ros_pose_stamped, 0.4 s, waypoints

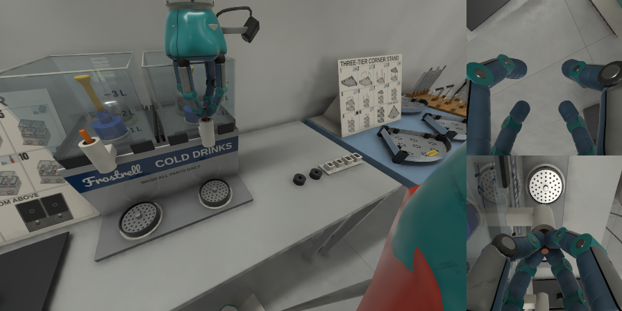R 381 -175 995, -3 0 -100, -52 85 2, 3, tips 0 -8 124, 8 0 123, 0 8 124, -8 0 123. L 272 428 943, 1 0 -100, 0 -100 0, 45, tips 0 30 123, 29 0 123, 0 -29 123, -29 0 123. Base. Head -38 40. Camera 143 -52 1106, 60 -47 -64, -62 -79 0
right_pose: {position: {x: 0.3812, y: -0.1747, z: 0.9945}, orientation: {x: 0.271, y: -0.963, z: -0.004, w: 0.014}}
right_gripper: {position: 0.0026}
right_thumb: {thumb_x: 0.0000, thumb_y: -0.0077, thumb_z: 0.1236}
right_index: {index_x: 0.0083, index_y: 0.0000, index_z: 0.1234}
right_middle: {middle_x: 0.0000, middle_y: 0.0084, middle_z: 0.1243}
right_ring: {ring_x: -0.0082, ring_y: 0.0000, ring_z: 0.1226}
left_pose: {position: {x: 0.2719, y: 0.4284, z: 0.9431}, orientation: {x: -1.000, y: 0.000, z: -0.005, w: 0.001}}
left_gripper: {position: 0.0452}
left_thumb: {thumb_x: 0.0000, thumb_y: 0.0296, thumb_z: 0.1232}
left_index: {index_x: 0.0291, index_y: 0.0000, index_z: 0.1229}
left_middle: {middle_x: 0.0000, middle_y: -0.0291, middle_z: 0.1229}
left_ring: {ring_x: -0.0291, ring_y: 0.0000, ring_z: 0.1229}
base: {forward: 0.0000, left: 0.0000, turn_left: 0.000}
head: {pan: -0.665, tilt: 0.697}

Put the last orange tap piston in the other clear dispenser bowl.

right_pose: {position: {x: 0.3815, y: -0.1753, z: 0.9889}, orientation: {x: 0.271, y: -0.963, z: -0.004, w: 0.014}}
right_gripper: {position: 0.0000}
right_thumb: {thumb_x: 0.0000, thumb_y: 0.0023, thumb_z: 0.1179}
right_index: {index_x: -0.0066, index_y: 0.0000, index_z: 0.1146}
right_middle: {middle_x: 0.0020, middle_y: -0.0086, middle_z: 0.1143}
right_ring: {ring_x: 0.0037, ring_y: 0.0000, ring_z: 0.1156}
left_pose: {position: {x: 0.2717, y: 0.4284, z: 0.9432}, orientation: {x: -1.000, y: 0.000, z: 0.000, w: 0.000}}
left_gripper: {position: 0.0461}
left_thumb: {thumb_x: 0.0000, thumb_y: 0.0299, thumb_z: 0.1236}
left_index: {index_x: 0.0297, index_y: 0.0000, index_z: 0.1226}
left_middle: {middle_x: 0.0000, middle_y: -0.0296, middle_z: 0.1226}
left_ring: {ring_x: -0.0296, ring_y: 0.0000, ring_z: 0.1226}
base: {forward: 0.0005, left: -0.0001, turn_left: 0.000}
head: {pan: -0.667, tilt: 0.703}
